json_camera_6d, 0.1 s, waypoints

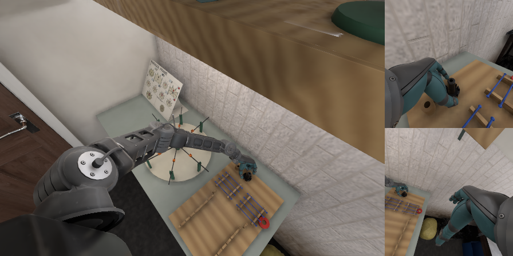R 204 246 239, 0 63 78, 92 -31 25, 96, tips 15 -12 123, 21 106 124, 4 106 125, -13 107 122. L 304 255 850, 15 92 37, -95 24 -18, 38, tips 15 -11 125, 15 -83 125, 6 -44 74, -10 -40 66. Base. Camera 1641, 0 -63 -78
{"right": {"position": [0.204, 0.246, 0.239], "rotation": [-0.397, -0.714, 0.577, 0.918, -0.308, 0.250], "gripper": 0.096, "thumb": [0.015, -0.012, 0.123], "index": [0.021, 0.106, 0.124], "middle": [0.004, 0.106, 0.125], "ring": [-0.013, 0.107, 0.122]}, "left": {"position": [0.304, 0.255, 0.850], "rotation": [0.255, 0.327, -0.910, -0.955, 0.236, -0.182], "gripper": 0.038, "thumb": [0.015, -0.011, 0.125], "index": [0.015, -0.083, 0.125], "middle": [0.006, -0.044, 0.074], "ring": [-0.010, -0.040, 0.066]}, "base": [0.000, 0.000, 0.000]}

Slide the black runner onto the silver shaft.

{"right": {"position": [0.204, 0.247, 0.239], "rotation": [-0.397, -0.714, 0.577, 0.918, -0.308, 0.250], "gripper": 0.096, "thumb": [0.015, -0.012, 0.123], "index": [0.021, 0.106, 0.124], "middle": [0.004, 0.106, 0.125], "ring": [-0.013, 0.107, 0.122]}, "left": {"position": [0.306, 0.264, 0.857], "rotation": [0.255, 0.328, -0.910, -0.954, 0.237, -0.182], "gripper": 0.038, "thumb": [0.015, -0.011, 0.125], "index": [0.015, -0.084, 0.125], "middle": [0.007, -0.044, 0.073], "ring": [-0.010, -0.040, 0.065]}, "base": [-0.001, 0.000, -0.001]}
